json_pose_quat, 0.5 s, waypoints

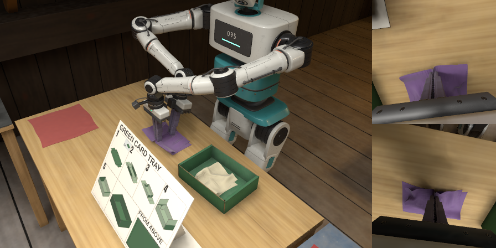R 387 -86 25, 28 0 -96, 3 100 1, 3. L 456 -87 22, -1 1 -100, -2 -100 -1, 3. Base. Camera 1053 871 920, -50 -64 -59, -79 62 0
{"right": {"position": [0.387, -0.086, 0.025], "rotation": [0.141, 0.013, 0.990, 0.001], "gripper": 0.003}, "left": {"position": [0.456, -0.087, 0.022], "rotation": [0.003, -1.000, 0.011, 0.005], "gripper": 0.003}, "base": [0.000, 0.000, 0.000]}

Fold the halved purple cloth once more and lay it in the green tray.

{"right": {"position": [0.385, -0.081, 0.098], "rotation": [0.140, 0.013, 0.990, 0.001], "gripper": 0.004}, "left": {"position": [0.454, -0.082, 0.097], "rotation": [0.003, -1.000, 0.011, 0.004]}}
